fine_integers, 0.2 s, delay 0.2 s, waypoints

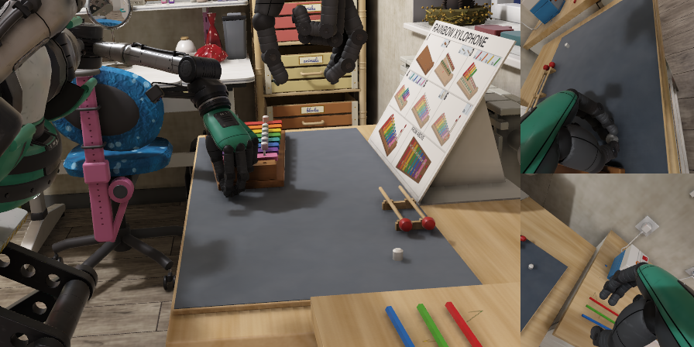R 505 -261 299, 0 0 -100, 100 0 0, 36, tips 15 21 124, 24 73 125, 6 72 125, -10 40 66, -21 39 60. L 409 213 26, 0 1 -100, -50 87 1, 6, tips 15 -37 123, 23 -57 125, 6 -59 125, -9 -40 62, -21 -39 56. Camera 434 -939 403, 3 96 -29, 100 -4 -5
50486,-26101,29876,-22208,-22212,3,3618,1521,2116,12407,2368,7259,12512,603,7210,12485,-994,3992,6638,-2145,3948,5957,40882,21327,2599,-8087,30347,94,604,1541,-3696,12339,2340,-5720,12465,623,-5880,12456,-941,-3995,6245,-2050,-3927,5639

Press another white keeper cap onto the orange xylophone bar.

50536,-26065,29863,-22284,-22134,3,3616,1524,2169,12426,2364,7194,12521,600,7180,12508,-998,3997,6599,-2085,3913,5877,41123,22167,6146,-8094,30324,-41,0,1614,-4634,12019,2257,-5273,12302,557,-5461,12285,-951,-4078,5747,-2060,-3935,5252
